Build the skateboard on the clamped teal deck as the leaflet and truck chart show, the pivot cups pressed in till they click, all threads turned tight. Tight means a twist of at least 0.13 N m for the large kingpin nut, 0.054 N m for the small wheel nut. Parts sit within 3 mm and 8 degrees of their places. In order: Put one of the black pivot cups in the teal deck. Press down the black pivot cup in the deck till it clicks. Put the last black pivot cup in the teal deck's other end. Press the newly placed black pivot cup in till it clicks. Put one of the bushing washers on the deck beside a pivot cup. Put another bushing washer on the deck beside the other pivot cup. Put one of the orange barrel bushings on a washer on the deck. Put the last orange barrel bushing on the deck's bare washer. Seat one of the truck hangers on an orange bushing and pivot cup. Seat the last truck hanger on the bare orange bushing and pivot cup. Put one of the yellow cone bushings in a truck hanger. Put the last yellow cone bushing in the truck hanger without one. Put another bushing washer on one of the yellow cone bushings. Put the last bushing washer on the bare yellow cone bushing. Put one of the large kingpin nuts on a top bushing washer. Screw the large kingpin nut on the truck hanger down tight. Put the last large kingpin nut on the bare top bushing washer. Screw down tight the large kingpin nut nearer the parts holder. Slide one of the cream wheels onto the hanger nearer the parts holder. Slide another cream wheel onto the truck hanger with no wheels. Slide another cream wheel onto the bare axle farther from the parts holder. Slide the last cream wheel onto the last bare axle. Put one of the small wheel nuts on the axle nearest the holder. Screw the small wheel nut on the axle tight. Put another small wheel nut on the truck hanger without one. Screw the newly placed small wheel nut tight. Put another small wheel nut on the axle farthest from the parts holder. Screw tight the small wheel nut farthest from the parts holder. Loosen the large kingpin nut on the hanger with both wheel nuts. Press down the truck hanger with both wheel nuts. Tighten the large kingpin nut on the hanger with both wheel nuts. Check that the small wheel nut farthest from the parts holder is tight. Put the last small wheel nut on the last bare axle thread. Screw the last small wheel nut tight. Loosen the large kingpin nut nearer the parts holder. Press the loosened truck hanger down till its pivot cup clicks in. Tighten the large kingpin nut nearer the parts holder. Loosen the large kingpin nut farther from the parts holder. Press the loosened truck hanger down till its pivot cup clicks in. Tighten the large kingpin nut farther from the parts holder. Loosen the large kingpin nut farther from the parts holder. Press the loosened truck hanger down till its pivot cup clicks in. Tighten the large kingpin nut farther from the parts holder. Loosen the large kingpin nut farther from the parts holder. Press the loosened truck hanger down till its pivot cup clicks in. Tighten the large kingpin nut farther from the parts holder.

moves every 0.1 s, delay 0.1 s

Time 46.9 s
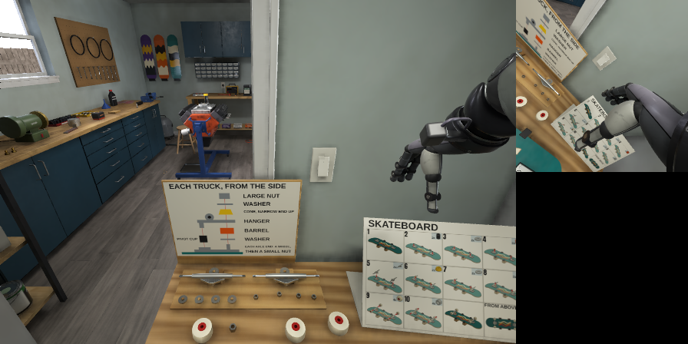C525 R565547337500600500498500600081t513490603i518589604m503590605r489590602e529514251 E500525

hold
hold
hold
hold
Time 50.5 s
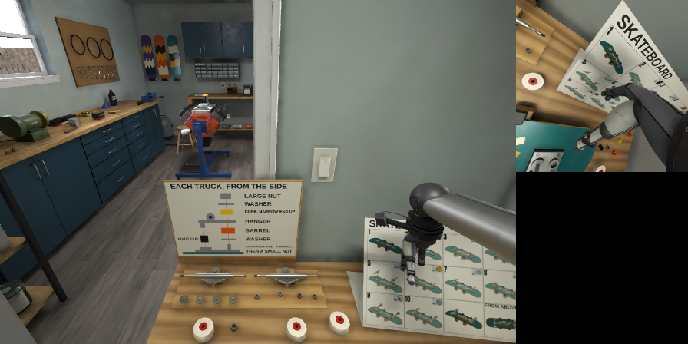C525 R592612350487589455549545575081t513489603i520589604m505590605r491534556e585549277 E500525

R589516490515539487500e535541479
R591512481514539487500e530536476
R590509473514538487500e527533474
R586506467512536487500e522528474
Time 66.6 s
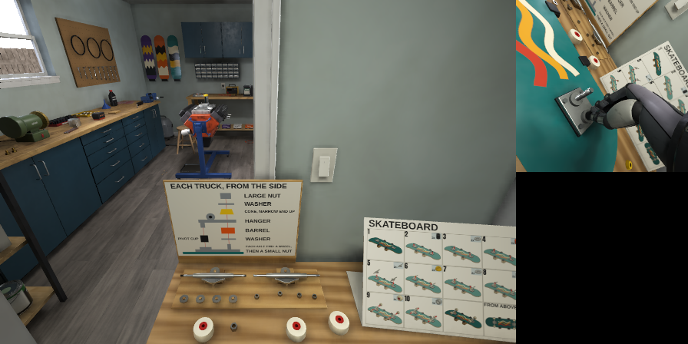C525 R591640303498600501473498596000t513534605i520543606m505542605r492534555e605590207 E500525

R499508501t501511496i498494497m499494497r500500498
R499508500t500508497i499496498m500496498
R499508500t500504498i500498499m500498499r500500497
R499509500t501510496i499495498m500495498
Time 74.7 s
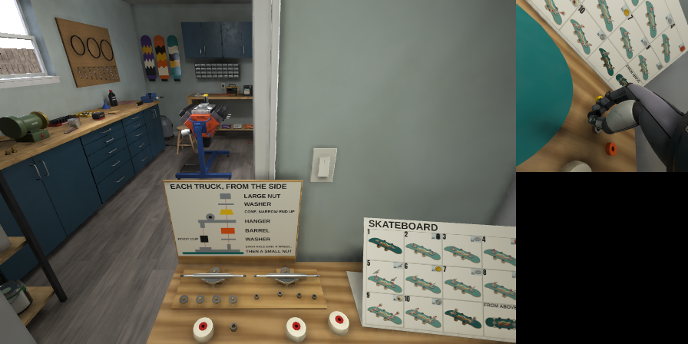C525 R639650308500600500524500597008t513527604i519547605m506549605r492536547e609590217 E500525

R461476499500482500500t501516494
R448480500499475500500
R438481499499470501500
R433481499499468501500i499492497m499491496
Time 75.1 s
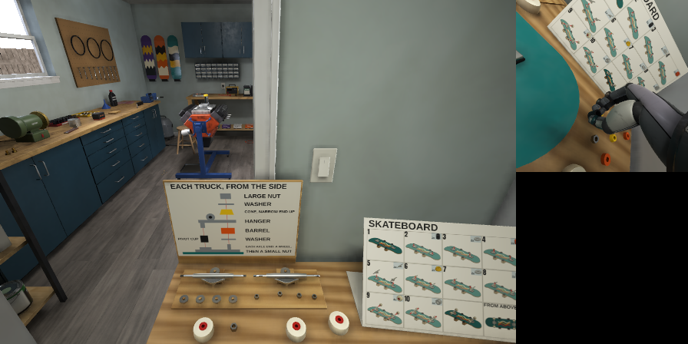C525 R628640307500600500506500600008t513528604i519547605m506549605r492536547e608590213 E500525

R431481498500468501500
R431482498500468501500
R431482498500467501500
R431482499499467501500
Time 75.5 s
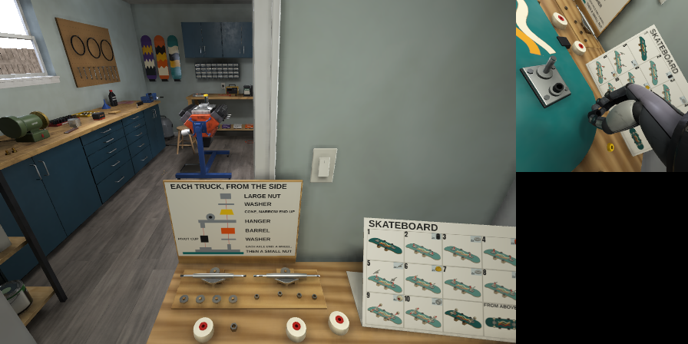C525 R607634306500600499470501595007t513528604i520547605m505549605r492536547e607590212 E500525

R430482499499467501500
R430484499499467501500
R430488499499467501500
R430493498499466501500
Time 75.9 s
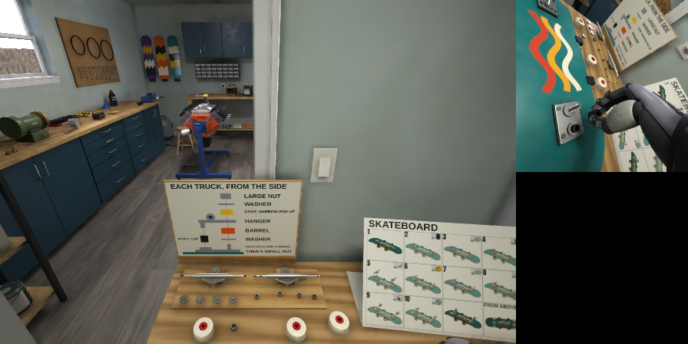C525 R584629306499600498437501578007t513528604i520547605m505549605r492536547e609589217 E500525

R429497498499466501500
R429499498500466501500
R429500499500467501500
R429500498500467501500
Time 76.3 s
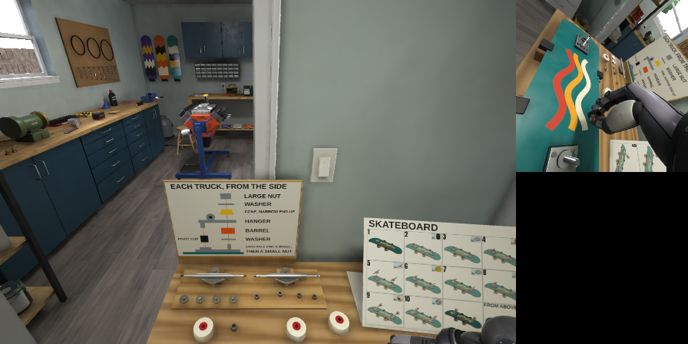C525 R561627305500600497412501548007t513528604i520547605m505549605r492536547e611586230 E500525

R429500498499467501500
R429499498499467501500
R430500498499467501500
R429500498500467501500
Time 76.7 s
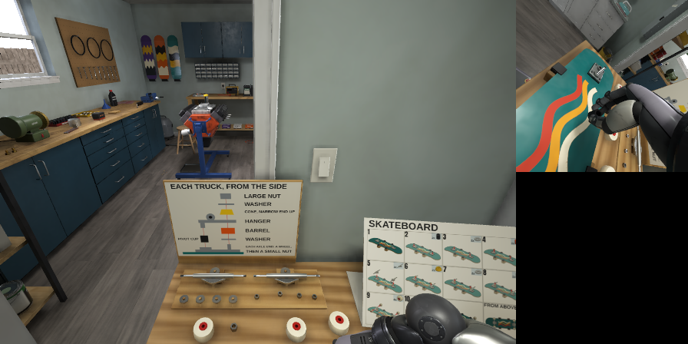C525 R537627304500600496401501511007t513528604i520547605m505549605r492536547e609579251 E500525

R429500498500466501500e461485573
R429499497500466501500e452490571
R429499497500467501500e444495567
R430499497500467501500e438498561
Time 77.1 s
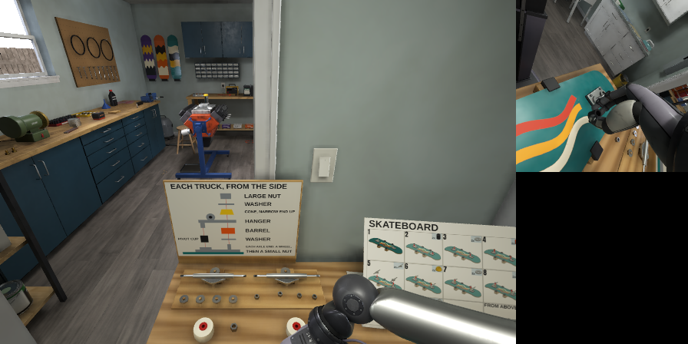C525 R514627303501600496404500472007t513528604i520547605m505549605r492536547e597572275 E500525

R434500497500469501500
R441501498500473501500
R454507498500479501500
R468515498500486501500
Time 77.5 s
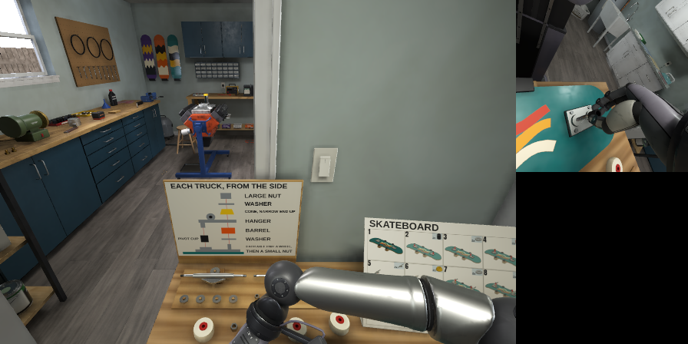C525 R493627302502600496420499440007t513528604i520547605m505549605r492536547e576572293 E500525

R480530498500491501500
R488539498500494500500
R493533499t500515495i498491496
hold
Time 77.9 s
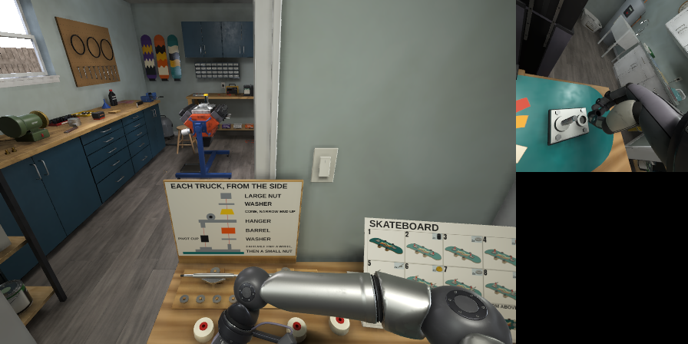C525 R484635302502600496429498429007t513528604i520547605m505549605r492536547e565576299 E500525

hold
hold
hold
hold
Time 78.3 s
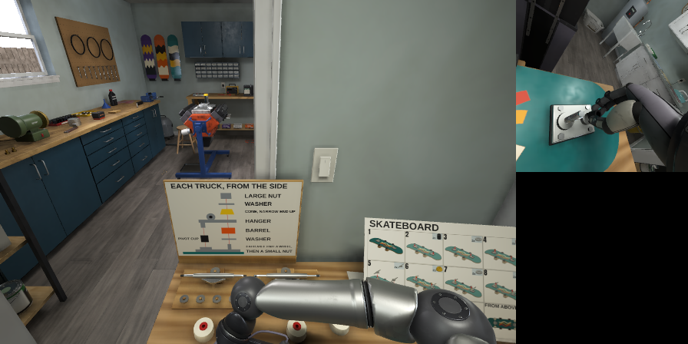C525 R483640302502600496430499428007t512528604i520546605m505549605r492536547e564578300 E500525

R499500499
R499501499502500502500
R500503498505500504500t503516495i498493498e509505497
R500504498506500505500
R500505498
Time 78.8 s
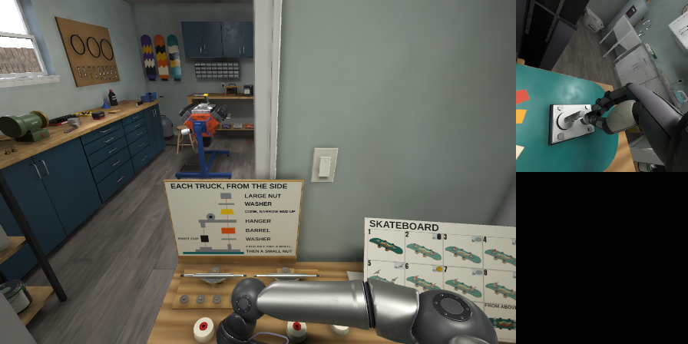C525 R483640302500600498430499428007t512528604i520546605m505549605r492536547e565578299 E500525

hold
R499502499501500500500
Ri497492496
hold
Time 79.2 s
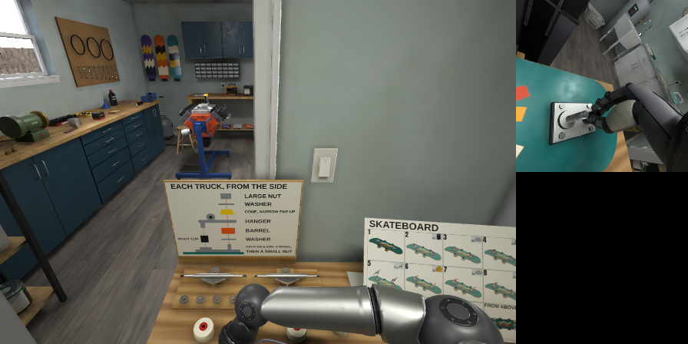C525 R483642302497600502430499428007t513528604i521546605m505549605r492536547e567580299 E500525

hold
hold
hold
R500500499
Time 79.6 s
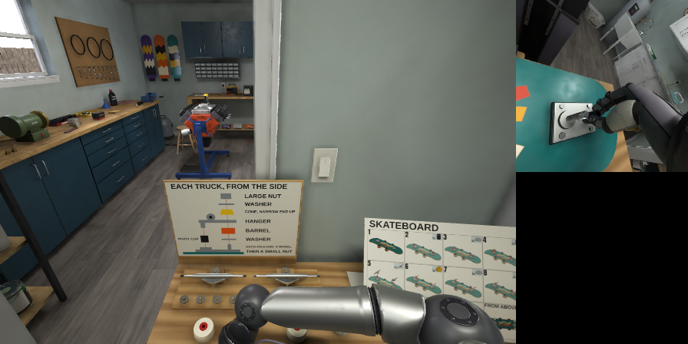C525 R483642302497600502430500428008t513528604i519547605m505549605r492536547e567580299 E500525

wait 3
R499500499499500499500
R498501500499500497500
R498502500
R498503500
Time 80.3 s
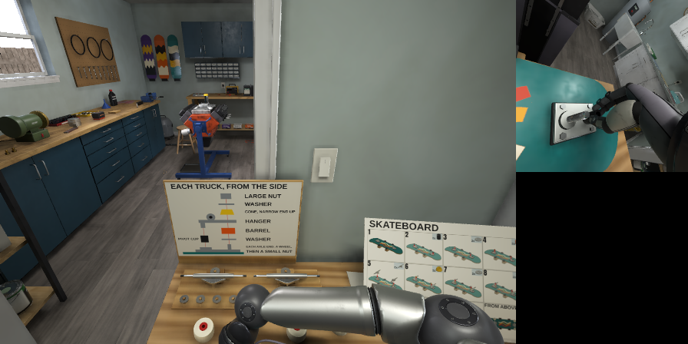C525 R483642302498600501430500428008t513528604i519547605m505549605r492536547e566580299 E500525

R499503499t501516494i499492497
hold
hold
hold
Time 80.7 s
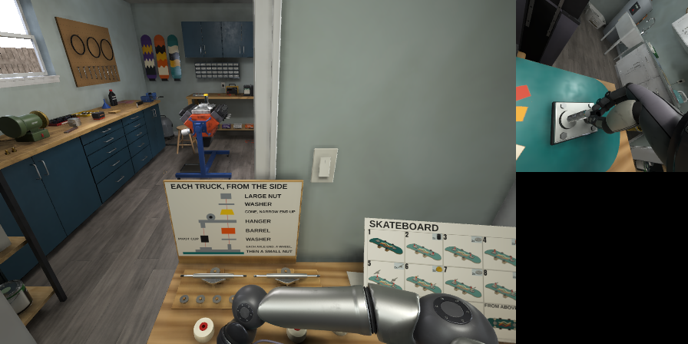C525 R483643302500600501430501428008t513528604i519547605m505549605r492536547e565580299 E500525

R499501499
R500503499
hold
hold
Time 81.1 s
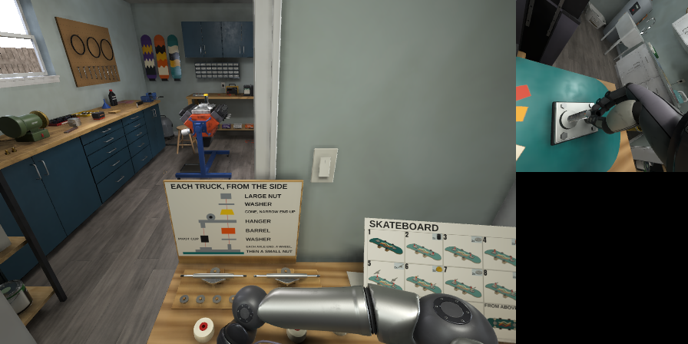C525 R483644302500600501430501428007t513528604i520547605m505549605r492536547e565580299 E500525

hold
hold
Rt500508498i499496499m500496498
Rt501500500i500499500m500499500
Rt500498500i500501500m500501500
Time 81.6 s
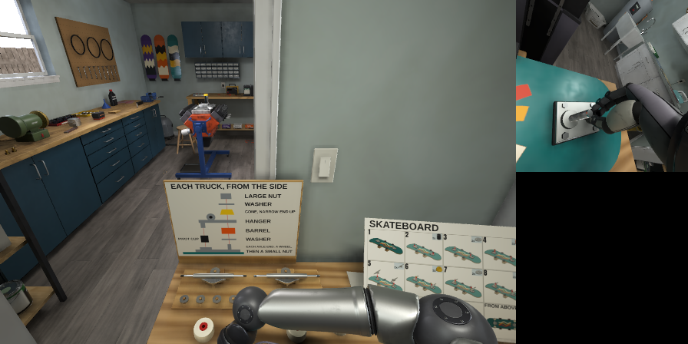C525 R483644301500600501430501428008t513528604i520547605m505549605r492536547e565580299 E500525

Rt500498500i500503500m500503500
Rt500497500i500504500m500504500
Rt500494500i500510500m500509500r500499502
Rr500499504
